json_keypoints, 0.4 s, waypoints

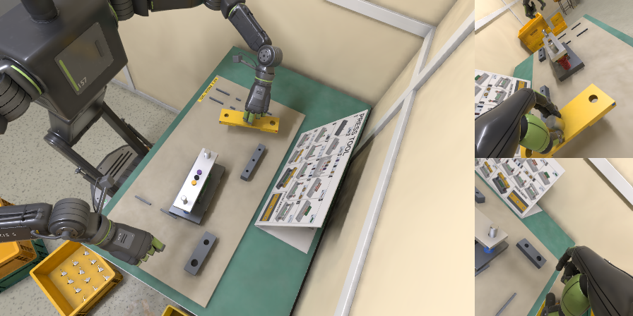R 480 -331 182, 0 0 -100, 98 21 0, 26, tips 16 19 107, 17 75 108, 6 44 74, -10 40 66, -21 39 59. L 527 222 110, 0 0 -100, -18 98 0, 16, tips 15 -31 124, 24 -62 125, 6 -61 126, -10 -42 56, -22 -42 51. Base. Camera 719 -380 972, -16 44 -88, 89 46 7
{"right": {"points": [480.5, -331.1, 301.9, 457.9, -336.2, 182.0, 502.9, -326.7, 181.9], "thumb": [15.9, 18.6, 106.5], "index": [16.5, 75.5, 107.6], "middle": [6.2, 43.6, 74.0], "ring": [-9.9, 40.1, 65.9], "little": [-21.2, 39.0, 59.3]}, "left": {"points": [526.7, 222.4, 230.5, 523.5, 239.5, 110.4, 530.1, 204.5, 110.5], "thumb": [15.2, -30.9, 124.0], "index": [23.7, -62.4, 125.2], "middle": [6.3, -60.6, 125.6], "ring": [-10.4, -42.2, 56.1], "little": [-21.8, -42.0, 51.2]}, "base": [0.0, 0.0, 0.000]}

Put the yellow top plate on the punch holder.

{"right": {"points": [480.6, -331.4, 301.8, 458.0, -336.5, 181.8, 503.0, -327.0, 181.8], "thumb": [15.9, 18.7, 106.5], "index": [16.3, 75.7, 107.5], "middle": [6.2, 43.7, 74.1], "ring": [-9.9, 40.2, 65.1], "little": [-20.7, 39.0, 58.6]}, "left": {"points": [524.5, 218.4, 241.2, 521.0, 228.3, 121.2, 527.5, 208.1, 121.2], "thumb": [16.9, -51.0, 117.0], "index": [21.8, -51.9, 121.6], "middle": [5.8, -50.2, 120.7], "ring": [-10.6, -42.4, 56.2], "little": [-21.3, -41.6, 51.4]}}
